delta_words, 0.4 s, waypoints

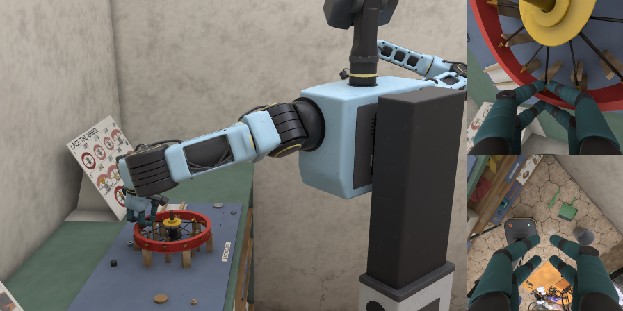R 401 350 1557, 0 100 0, 80 0 59, 13, tips 19 -14 131, 19 15 131, -19 15 131, -19 -14 131. L -269 597 1310, 2 89 45, -40 42 -81, 0, tips 19 8 129, 19 -7 130, -19 -6 129, -19 5 129. Base. Camera 683, -1 30 95, 100 2 0

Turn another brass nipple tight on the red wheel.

R right 0 tipaway 0 open 1t500501500i500500500m500499500 L left 4 down 4 near 6 tipaway 18 ccw 7 tipright 14t501488494i500521488m500520488r500481488 B500500500
